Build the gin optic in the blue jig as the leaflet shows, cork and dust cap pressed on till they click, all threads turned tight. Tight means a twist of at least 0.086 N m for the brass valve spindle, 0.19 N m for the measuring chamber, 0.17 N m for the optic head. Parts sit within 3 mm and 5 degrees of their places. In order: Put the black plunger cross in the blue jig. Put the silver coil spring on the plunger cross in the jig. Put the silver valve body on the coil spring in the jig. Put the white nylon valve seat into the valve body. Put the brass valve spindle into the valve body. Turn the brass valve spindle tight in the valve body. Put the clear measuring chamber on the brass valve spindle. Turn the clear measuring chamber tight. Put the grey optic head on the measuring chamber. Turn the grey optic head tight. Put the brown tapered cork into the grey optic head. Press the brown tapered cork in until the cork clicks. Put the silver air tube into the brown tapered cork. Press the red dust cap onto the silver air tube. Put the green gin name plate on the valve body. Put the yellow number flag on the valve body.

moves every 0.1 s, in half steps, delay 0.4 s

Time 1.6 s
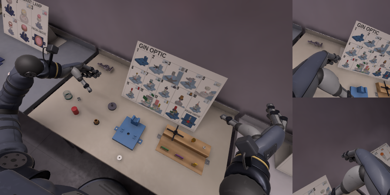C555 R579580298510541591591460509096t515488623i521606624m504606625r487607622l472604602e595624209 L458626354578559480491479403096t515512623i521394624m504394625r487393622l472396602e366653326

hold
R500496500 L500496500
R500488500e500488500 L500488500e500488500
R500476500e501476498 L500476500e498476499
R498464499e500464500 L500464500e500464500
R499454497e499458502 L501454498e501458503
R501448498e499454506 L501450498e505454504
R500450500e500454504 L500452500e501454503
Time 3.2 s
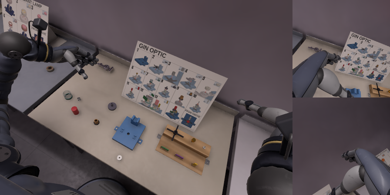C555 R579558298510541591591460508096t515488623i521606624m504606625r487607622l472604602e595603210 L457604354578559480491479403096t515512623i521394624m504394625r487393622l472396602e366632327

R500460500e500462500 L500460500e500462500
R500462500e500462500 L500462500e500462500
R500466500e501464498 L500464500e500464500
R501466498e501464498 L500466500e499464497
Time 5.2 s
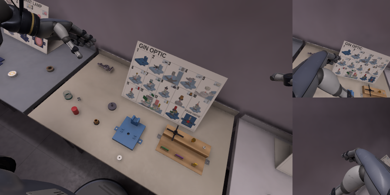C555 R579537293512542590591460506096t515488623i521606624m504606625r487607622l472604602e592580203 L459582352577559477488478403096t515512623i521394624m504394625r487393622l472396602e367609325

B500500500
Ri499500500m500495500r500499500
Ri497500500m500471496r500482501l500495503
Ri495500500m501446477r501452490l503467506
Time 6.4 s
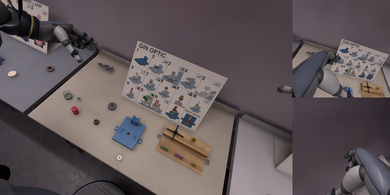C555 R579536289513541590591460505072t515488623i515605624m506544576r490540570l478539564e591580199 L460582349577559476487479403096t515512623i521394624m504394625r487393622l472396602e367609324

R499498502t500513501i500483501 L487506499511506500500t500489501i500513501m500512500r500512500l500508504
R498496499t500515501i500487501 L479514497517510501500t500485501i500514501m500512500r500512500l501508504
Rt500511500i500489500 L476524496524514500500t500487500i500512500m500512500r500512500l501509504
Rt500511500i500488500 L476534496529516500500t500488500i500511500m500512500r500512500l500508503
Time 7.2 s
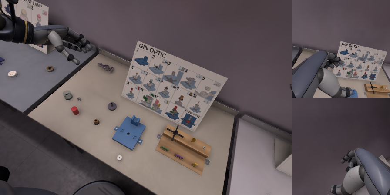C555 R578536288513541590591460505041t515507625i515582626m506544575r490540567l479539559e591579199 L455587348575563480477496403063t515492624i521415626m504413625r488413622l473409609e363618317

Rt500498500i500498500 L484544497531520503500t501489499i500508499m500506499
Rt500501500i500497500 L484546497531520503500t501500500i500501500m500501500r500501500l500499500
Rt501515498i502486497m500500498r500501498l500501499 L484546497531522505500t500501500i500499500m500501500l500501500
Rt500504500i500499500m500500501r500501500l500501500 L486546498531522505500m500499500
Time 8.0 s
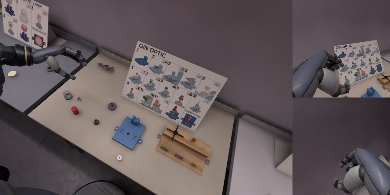C555 R579536288513541590591460505012t516527624i516564624m506543573r490541565l478540559e591579199 L447607348567573490449536422050t515486624i521421625m504421625r488420622l472418610e367642297

L488546497528524506500
L488548497529524509500
L488548497529524509500
L490546498527524508500
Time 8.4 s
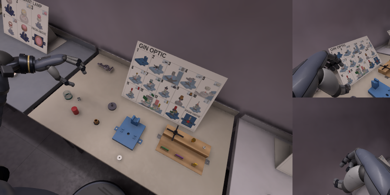C555 R579536288513541590591460505021t515521624i515572625m506544574r490541566l478540560e591579199 L444617347564577494436549441050t515486624i521421625m504421625r488420622l472418610e369648289

L490546498525526507500
L490548498526526510500
L492548499526524510500
L492548499525526509500
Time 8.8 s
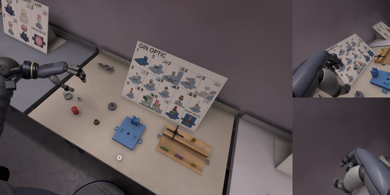C555 R579536288513541590591460505021t515521624i515572625m506544574r490541566l478540560e591579199 L442627347559581500425555464050t515486624i521421625m504421625r488420622l472418610e370651284

L490548498525526509500
L491546496526526511500
L493548497526526511500
L494544499522524510500
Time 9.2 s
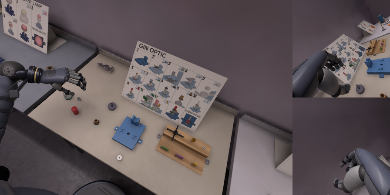C555 R579536288513541590591460505021t515521624i515572625m506544574r490541566l478540560e591579199 L440637347554584505417554490050t515486624i521421625m504421625r488420622l472418610e370652283

L494542499519524511500
L494534499517520510500
L496526498513514506500
L498514499507508503500
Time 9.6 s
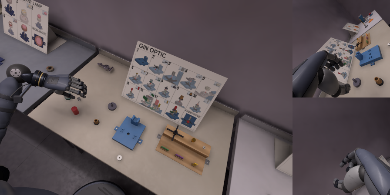C555 R579536288513541590591460505021t515521624i515572625m506544574r490541566l478540560e591579199 L438648346549586511413548515050t515486624i521421625m504421625r488420622l472418610e370652282

hold
L500500500
hold
hold
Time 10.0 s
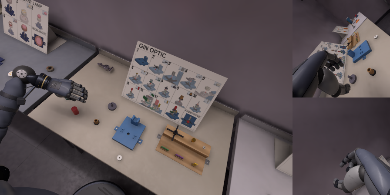C555 R579536288513541590591460505021t515521624i515572625m506544574r490541566l478540560e591579199 L437654346547587514414541529050t515486624i521421625m504421625r488420622l472418610e369651283

hold
R499502502501498503500
R496506505499496506500
R494510508500494511500
R492514512500490515500e500502496
R489516515500488520500e500498491
R486518516501486527500e498496495
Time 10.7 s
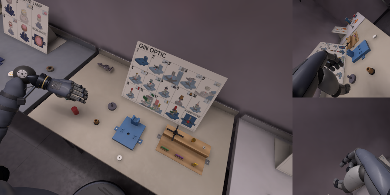C555 R578536289511541590592462506021t515521624i515572625m506544574r490541566l478540560e591580199 L437654346546587514414541530050t515486624i521421625m504421625r488420622l472418610e369651283

R483520519501484531500e501504492
R480524520500482535500e500504496
R477524518499482541500e501504494
R475522517500482548500e500502489
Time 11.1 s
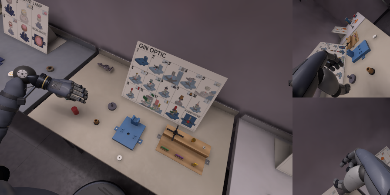C555 R575540292497542591596476514021t515521624i515572625m506544574r490541566l478540560e591580198 L437654346546587514414541530050t515486624i521421625m504421625r488420622l472418610e369651283

R471518516500482553500e500500491
R467516514500482559500e501504494
R465512510499480565500e500504491
R465508509499482570500e499502487
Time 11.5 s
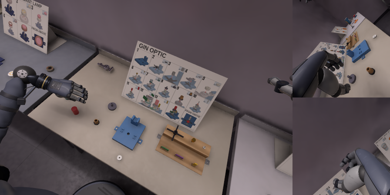C555 R569545296473537589596505527021t515521624i515572625m506544574r490541566l478540560e591580197 L437654346546587514414541530050t515486624i521421625m504421625r488420622l472418610e369651283

R467500505499484576500e499504487
R469490501498484582500e499506487
R472482498496486588500e499506487
R479474497491488593500e500506491
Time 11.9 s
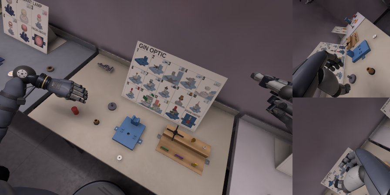C555 R561547298448518584579548539021t515521624i515572625m506544574r490541566l478540560e591581195 L437654346546587514414541530050t515486624i521421625m504421625r488420622l472418610e369651283

R486464496490486596500e500506491
R489456500492486602500e500510496
R484448512494482611500e500512509
R472448533497478615500e503522532
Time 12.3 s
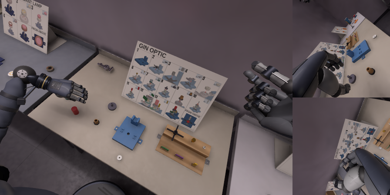C555 R555542298440482578530586542021t515521624i515572625m506544574r490541566l478540560e591582193 L437654346546587514414541530050t515486624i521421625m504421625r488420622l472418610e369651283

R462458551501476606500
R457476562503478596500
R463488562503482591500
R472498558501484590500
